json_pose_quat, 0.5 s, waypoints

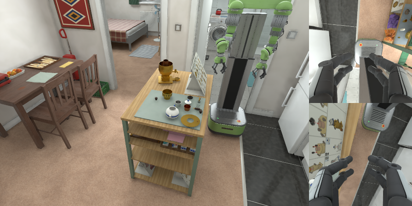R 484 -272 1062, -2 10 -99, -25 96 11, 36, tips 18 -26 146, 18 26 147, -18 26 147, -18 -26 146. L 236 135 934, 0 0 -100, 0 -100 0, 40, tips 18 28 146, 18 -28 146, -18 -28 146, -18 28 146. Base. Camera 2076 -446 1794, -78 -22 -58, -25 97 -2
{"right": {"position": [0.484, -0.272, 1.062], "rotation": [0.005, 0.128, -0.990, -0.053], "gripper": 0.036, "thumb": [0.018, -0.026, 0.146], "index": [0.018, 0.026, 0.147], "middle": [-0.018, 0.026, 0.147], "ring": [-0.018, -0.026, 0.146]}, "left": {"position": [0.236, 0.135, 0.934], "rotation": [0.001, 1.000, 0.000, 0.000], "gripper": 0.040, "thumb": [0.018, 0.028, 0.146], "index": [0.018, -0.028, 0.146], "middle": [-0.018, -0.028, 0.146], "ring": [-0.018, 0.028, 0.146]}, "base": [0.000, 0.000, 0.000]}

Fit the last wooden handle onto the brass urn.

{"right": {"position": [0.488, -0.276, 1.060], "rotation": [0.007, 0.128, -0.990, -0.054]}, "left": {"position": [0.239, 0.131, 0.935], "rotation": [-0.001, 1.000, 0.000, -0.002], "index": [0.018, -0.027, 0.146], "middle": [-0.018, -0.027, 0.146], "ring": [-0.018, 0.027, 0.146]}, "base": [0.110, 0.052, -0.160]}
